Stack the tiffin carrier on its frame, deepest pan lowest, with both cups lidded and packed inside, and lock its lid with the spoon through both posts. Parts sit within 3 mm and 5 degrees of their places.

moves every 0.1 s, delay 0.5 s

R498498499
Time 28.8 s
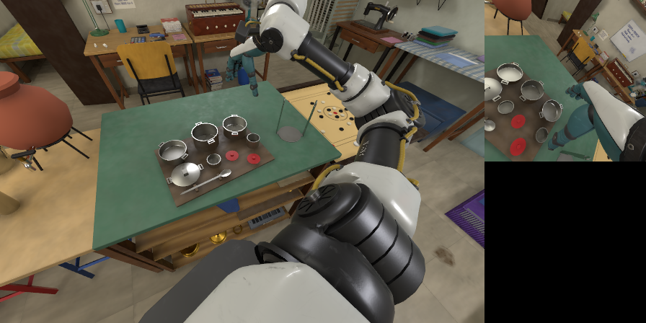C552 R497570381500600500431500573096t515488623i521606624m504606625r487607622l472604602e577559329

hold
Ri501500500r500489501l500498501
Ri502500500m501500500r500458494l502476507
Ri502500500m502500500r502437467l506446496
Rm502500500r503451448l507440468
Rl505463455
Rl501490466
Rl500500486
Rt500501500i500499500m500499500r500501495l500501494
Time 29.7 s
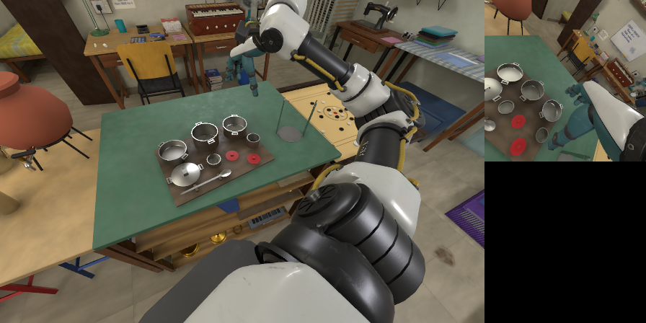C552 R497570381500600500431500573096t515488623i523605624m505606625r488561612l474575609e577559329

Rt500512501i500485501m500488500
hold
Rt500514501i501487500m500488500r500500499
Rt500512500i501489500m500488500
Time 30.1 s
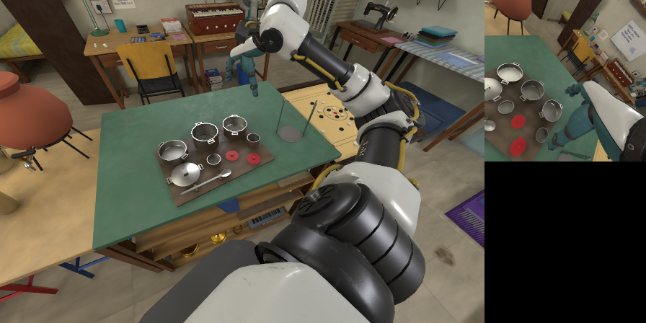C552 R497570381500600500431500573096t515488623i523606624m506606625r490540570l478538563e577559329

Rt500513500i500488500m500488500
Rt500512500i500488500m500488500
Rt500511500i500488500m500488500
Rt500510500i500488500m500488500
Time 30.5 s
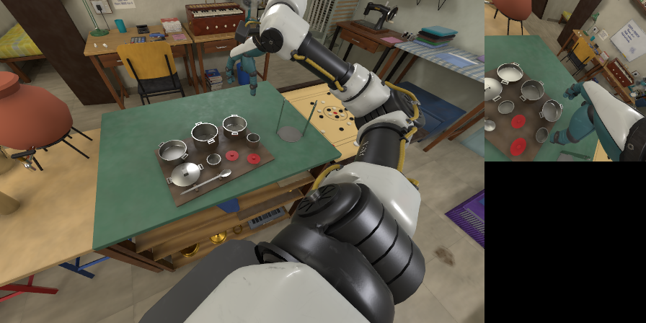C552 R497570381500600500431500573076t515501624i523590625m506594625r490541566l479539560e577559329

Rt500509500i500488500m500488500
Rt500510500i500494500m500489500
Rt500509500i500496500m500494500
Rt500504500m500496500
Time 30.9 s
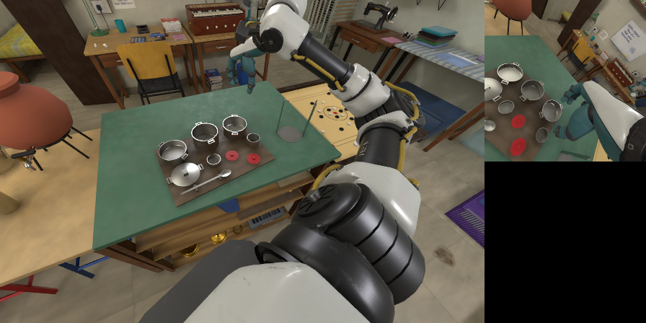C552 R497570381500600500431500573046t515516625i524575625m506578625r490540566l479539560e577559329

hold
Rt500505499i499496499m500496499r500500499l500500499
Rt500501500i500499500m500499500r500499500l501500500
Rt500501500i500501500r499500500
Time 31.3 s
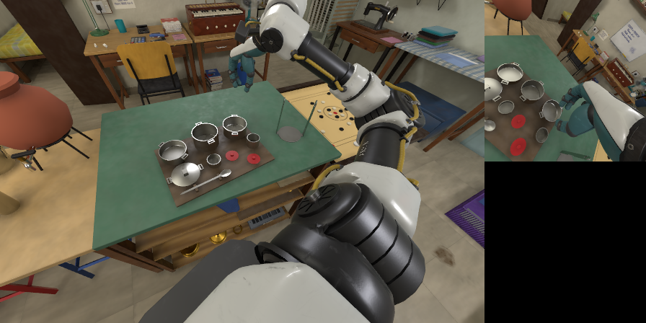C552 R497570381500600500431500573022t515528625i524564626m506564626r490540566l479539560e577559329

Rr500500501
Ri500501500m500501500
hold
hold
hold
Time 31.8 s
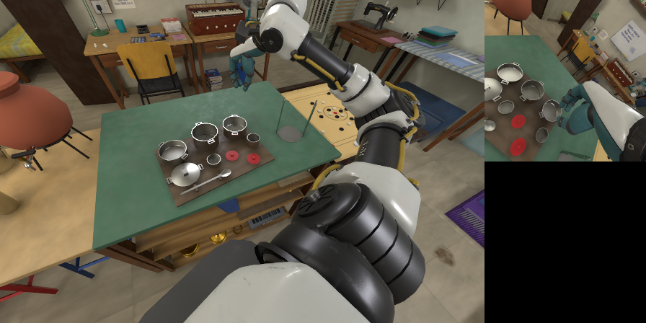C552 R497570381500600500431500573017t515531624i524563625m506562625r490540567l479539560e577559329

B497500494
B491500479
B485499464
B482499458
R503497497 B484499464
B491500480
hold
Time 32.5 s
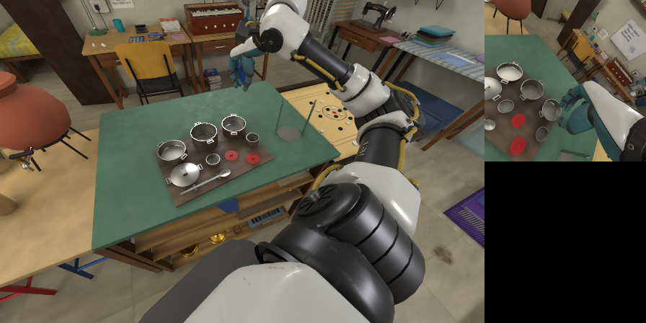C552 R497570381500600500431501573017t515531624i524563625m506563625r490540567l479539560e578559327

hold
hold
hold
hold
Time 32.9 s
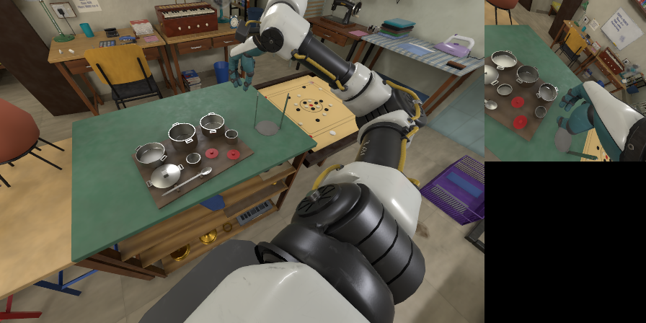C552 R497569381499600500431499573017t515531624i524563625m506563625r490540567l479539560e575558330

hold
hold
hold
hold
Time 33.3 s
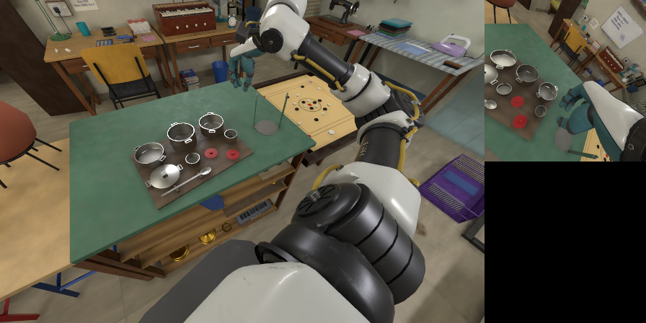C552 R497570381500600500431500573017t515531624i524563625m506563625r490540567l479539560e578558328

R496504501500502500500
R494512502500506500500
R489526505500511500500
R484536508500515500500
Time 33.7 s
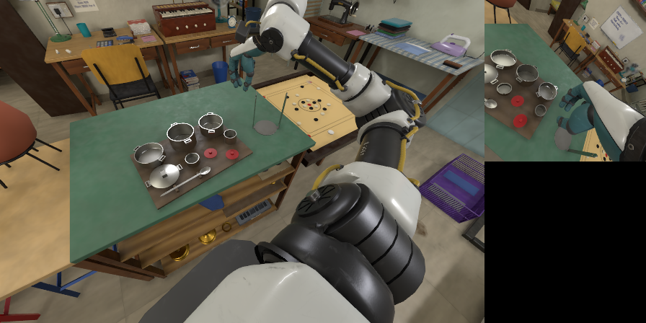C552 R497570381500600500431500573017t515531624i524563625m506563625r490540567l479539560e577558329

R481544510500517500500
R481547509500519499500
R482548508501519499500
R483548507501519499500
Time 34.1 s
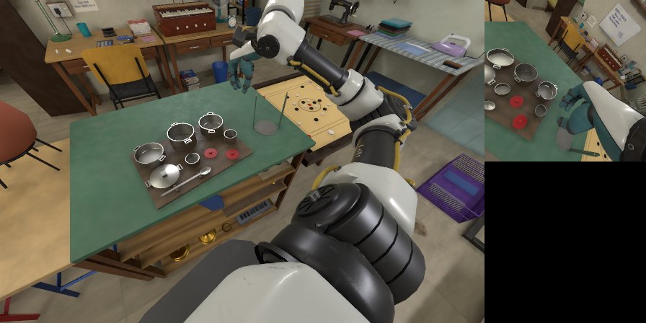C552 R496575382500600500437500577017t515531624i524563625m506563625r490540567l479539560e572568330

R486548506500516499500
R490548504500512499500
R495536502
R499518500501503499500
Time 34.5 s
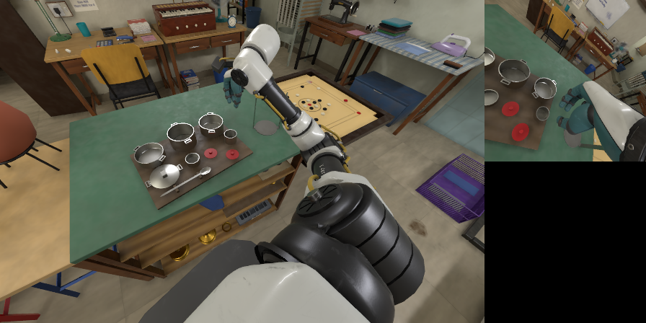C552 R489592386499600500457500590017t515531624i524563625m506563625r490540567l479539560e547598328

hold
hold
hold
hold
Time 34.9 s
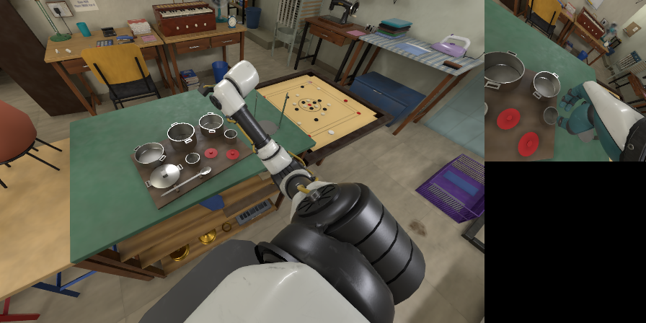C552 R485610388500600499472501596017t515531624i524563625m506563625r490540567l479539560e535612319

hold
R500497498
R499496498
R499496498
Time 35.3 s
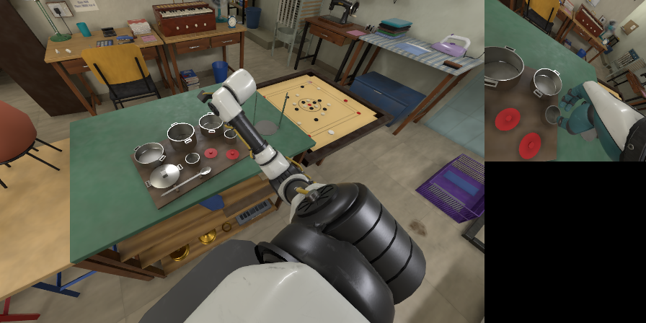C552 R485611389500600500473500596017t515531624i524563625m506563625r490540567l479539560e534613318

hold
R500498498
hold
hold
hold
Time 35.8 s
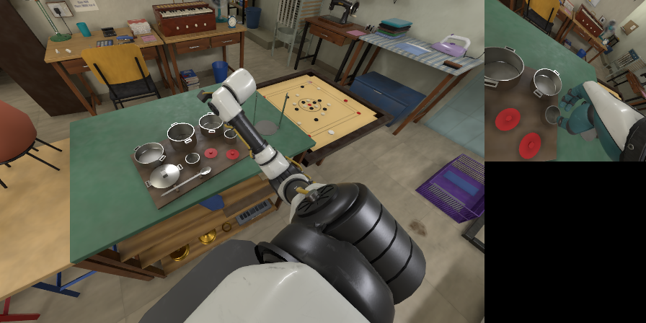C552 R485611388500600500473500596017t515531624i524563625m506563625r490540567l479539560e533612318

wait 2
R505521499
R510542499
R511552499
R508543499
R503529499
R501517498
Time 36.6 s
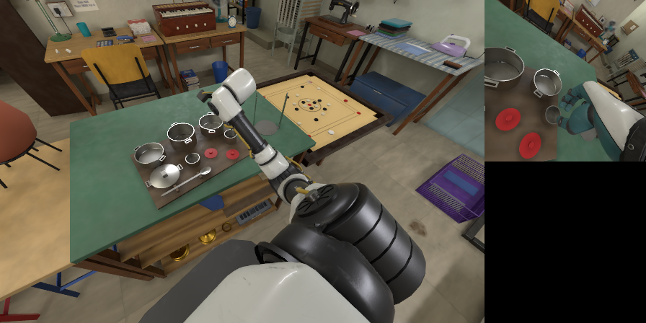C552 R485613388500600500473500596017t515531624i524563625m506563625r490540567l479539560e535613318

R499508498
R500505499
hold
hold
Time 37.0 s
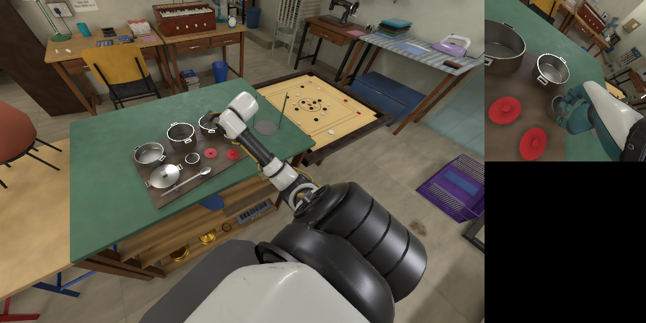C552 R489630388500600500473500596017t515531624i524563625m506563625r490540567l479539560e542617310

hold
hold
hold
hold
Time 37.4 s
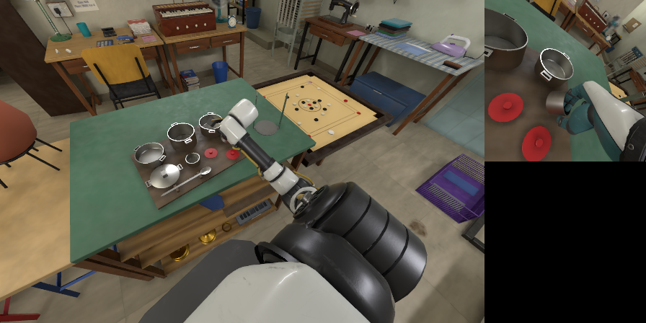C552 R489633388500600500473500596017t515531624i524563625m506563625r490540567l479539560e543618309

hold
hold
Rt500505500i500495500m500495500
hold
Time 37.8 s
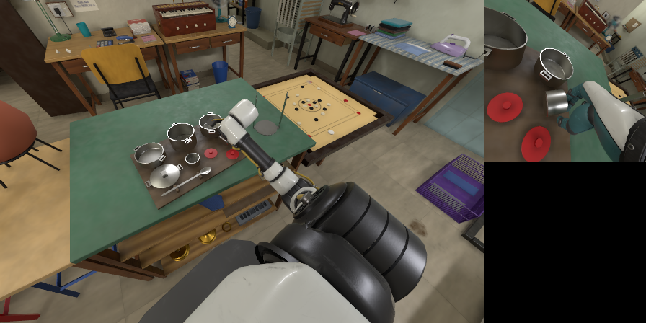C552 R489633388500600500473500596017t515531624i524563625m506563625r490540567l479539560e543618309

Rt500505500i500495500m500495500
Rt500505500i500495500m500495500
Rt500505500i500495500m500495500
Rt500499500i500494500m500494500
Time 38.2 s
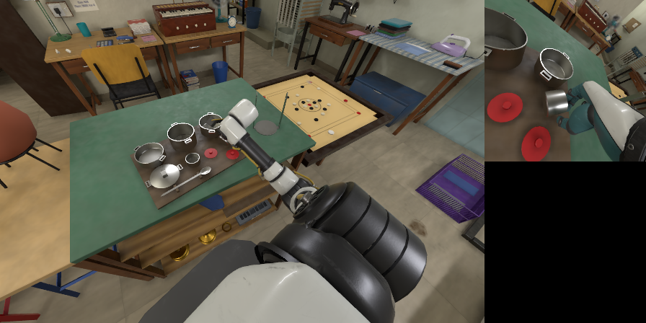C552 R489633388500600500473500596015t515532624i524562625m506562626r490540567l479539560e543618309

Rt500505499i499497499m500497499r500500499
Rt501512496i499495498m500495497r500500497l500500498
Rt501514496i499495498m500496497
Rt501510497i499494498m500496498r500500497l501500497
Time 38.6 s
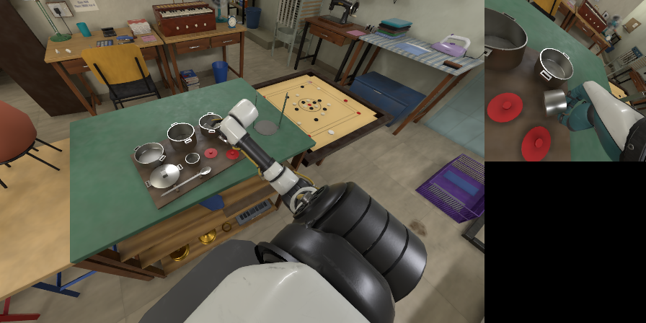C552 R489633388500600500473500596002t515538625i524555626m506555626r490540567l479539560e543618309

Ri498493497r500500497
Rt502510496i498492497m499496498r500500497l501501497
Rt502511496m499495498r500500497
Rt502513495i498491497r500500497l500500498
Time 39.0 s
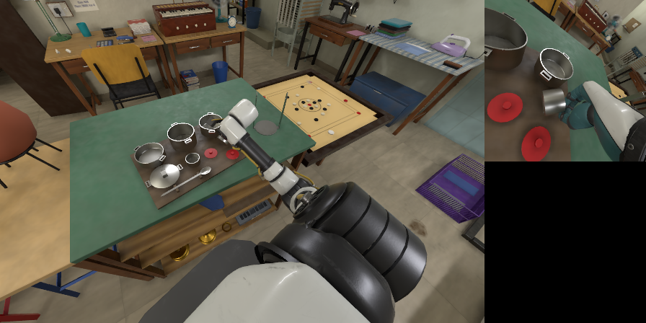C552 R489633388500600500473500596000t515542624i524553625m506551624r490540564l479539558e543618309

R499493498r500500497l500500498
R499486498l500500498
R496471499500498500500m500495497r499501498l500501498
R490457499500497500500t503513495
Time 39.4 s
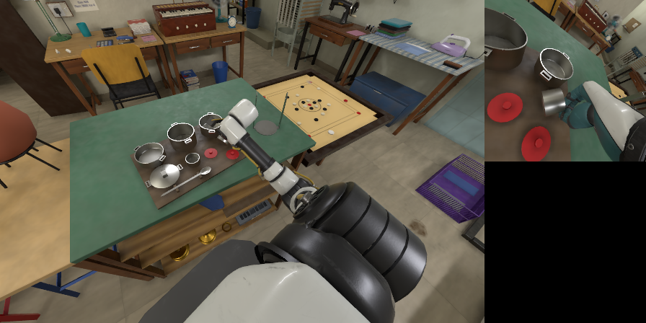C552 R489633388500600500473500596000t515542624i524552625m506550624r491540561l480540555e543618309

R476450498501493501500l500501499
R461454496502489501500r500501499l500501499
R448467495502484501500
R441482495502483501500t502514495r500502499l500501499
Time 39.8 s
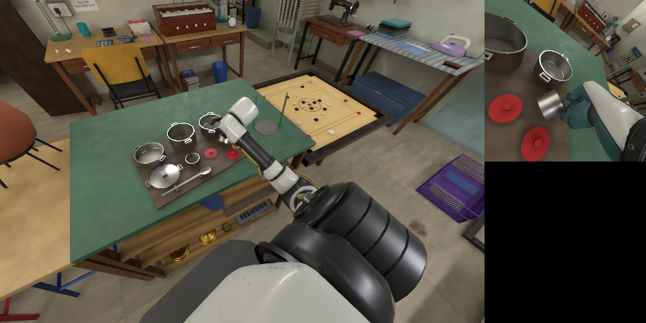C552 R488629388500600500472500596000t514543624i524550625m506550624r490540558l479540552e542617311

R439493495503482501500
R439497495503482502500
R442498495503482502500t503514494m499494497
R444499496503483502500t503515494i497491496m499493497
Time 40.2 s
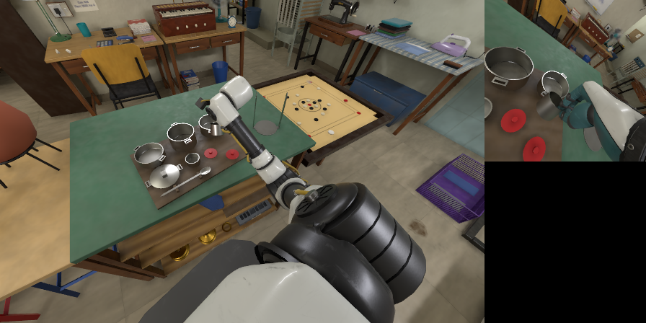C552 R475612388499600502460498591000t514543623i524550625m506550624r490541557l478541551e525615316

R454499496503486502500t504518492i496490495m499492496
R468499497502491502500t504520491i496489495m500491495
R483499497501495501500t505522490i496487494m500490494
R494498498
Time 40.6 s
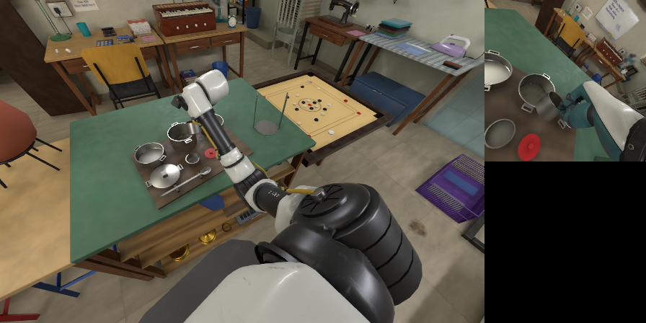C552 R453611387496600504439494579000t514544623i524551625m506550624r490543556l478542551e503613313

Rt504521490
Rt503521490i495489495
hold
hold
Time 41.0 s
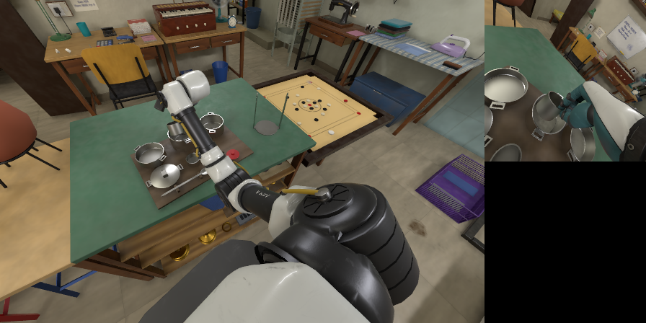C552 R439612386494600506429492570000t514545623i524551625m506550624r490543556l478542551e494610311

hold
hold
Rt503513495i499491497m500494497r500501499
Rt503507497i499494497m501496498
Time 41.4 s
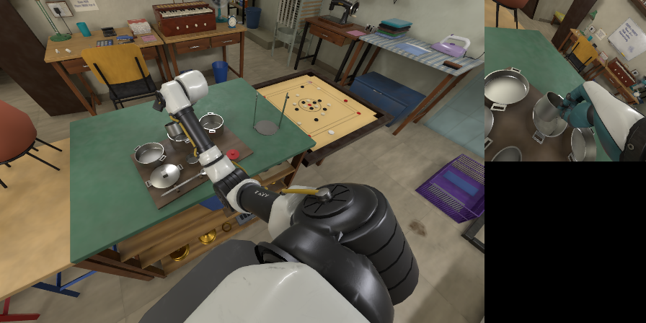C552 R438611386494600506428491569000t514545623i523551625m505550624r490543556l478542551e493610311

hold
Rt502508497i498494498
Rt502511496i498492498m499494498
R500499499501500501500t502515494i498490496m499493496
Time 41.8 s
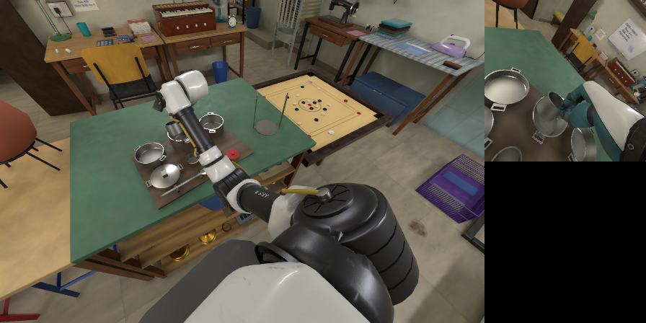C552 R438611386494600506428491569000t514545623i523552626m505550624r490543556l478542551e493610311

R500499500503500502500
R500501503507500504500m499493496
R501502505511500505500t502515494
R502504506513500507500
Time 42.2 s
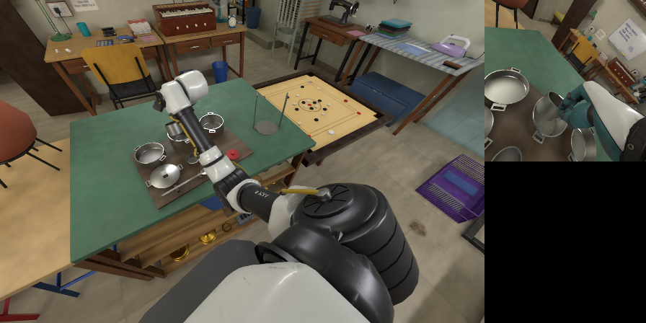C552 R438611386494600506428491569000t515544623i524552626m506550625r490543555l478542550e493610311

R501503507514500507500
R501503506512500506500
R500502504508500504500
R500501501504500503500
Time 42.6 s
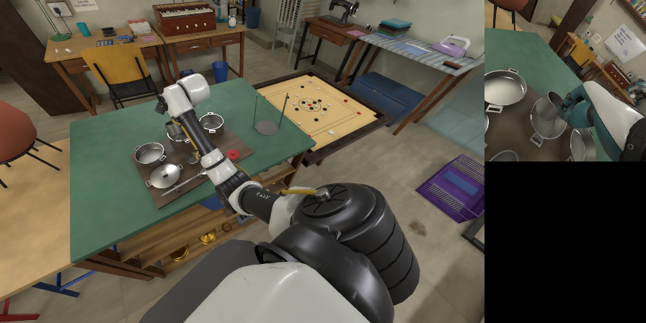C552 R438612388490598514429483568000t515545623i525552625m505550624r490543555l478542550e496613309

hold
hold
hold
hold
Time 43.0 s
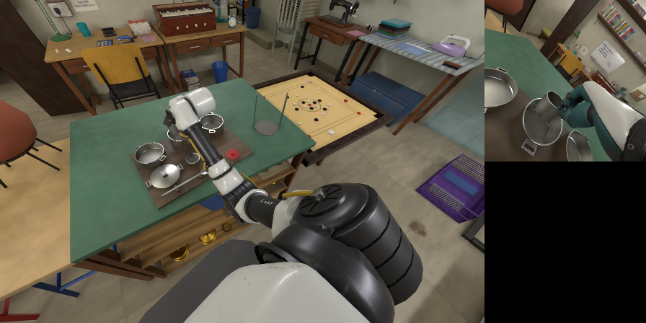C552 R438614391482594528431468564000t514545623i525552625m505550624r490543555l478542550e500618305

hold
hold
R501514500
R501528501
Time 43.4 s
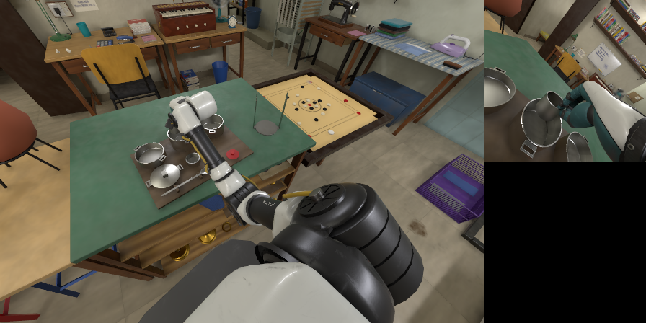C552 R438614391481594530431466564000t514546623i525551625m505550624r490543555l478542550e501618305

R501536500500499500500
R501529499
R500521498
R500513498
R500506499
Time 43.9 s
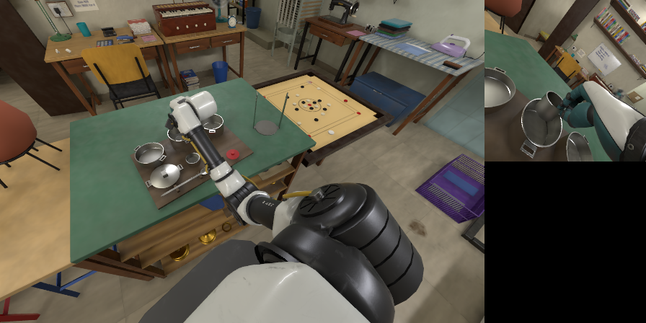C552 R438618392481594530431466564000t514546623i525551625m505550624r490543555l478542550e503619304

R500503499
hold
hold
hold
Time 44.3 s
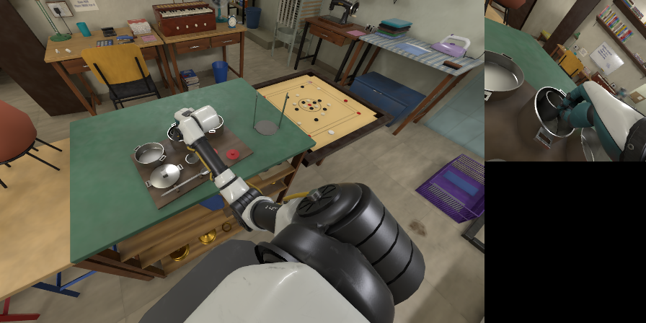C552 R439629392481594529431466563000t514546623i525551625m505550624r490543555l478542550e505622301

Rt500496500i501505501
Rt500492500
Rt499491500i500505501
Rt499497500i500505501
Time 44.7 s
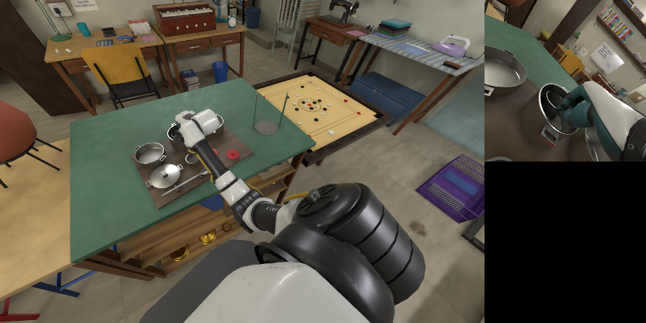C552 R439630392480594530431466563000t514546623i525551625m505550624r490543555l478542550e505622301

Rt498498501i499505501
Rt499498501i499505500
Ri498504500
Rt499498500i498502499
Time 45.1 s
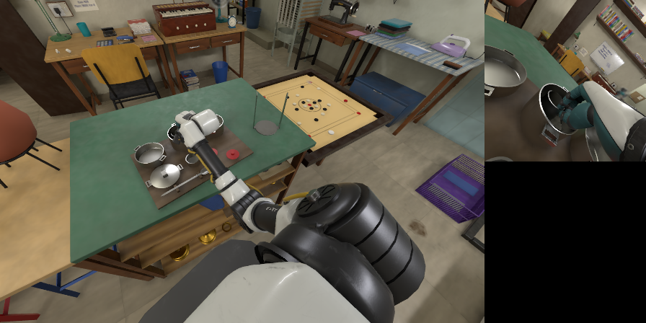C552 R439630392481594530431466563000t515540623i526556626m505546623r490543555l478542550e505622301

Ri497499499
hold
hold
R499498498498500499500t499500500
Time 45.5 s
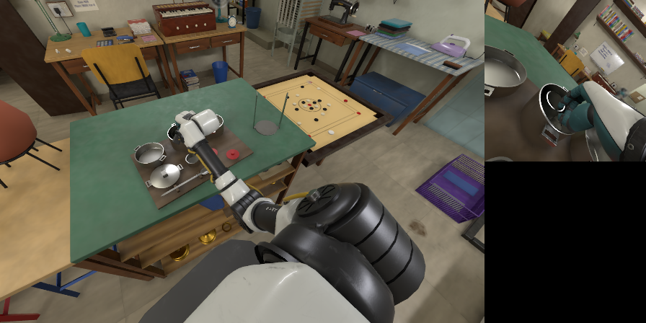C552 R439630392480594530431466563002t515536624i525561627m505544622r490543555l478542550e505622301

R499498498495500497500
R497498497490500493500
R496498496486501490500
R495497495484501488500
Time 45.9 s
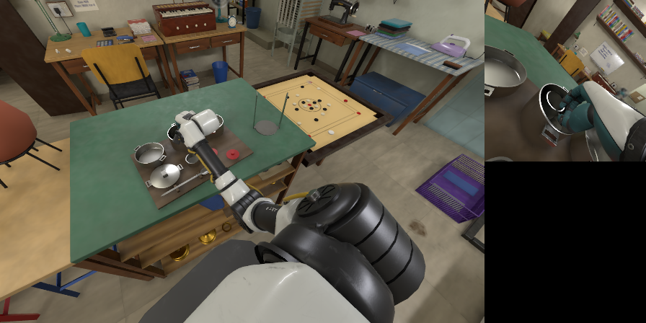C552 R439630392480594530431466563003t515535624i521561626m505544621r490543555l478542550e505622301

R495497495483500488500
R497497496486500490500
R499498496490500493500
R502499496494500496500
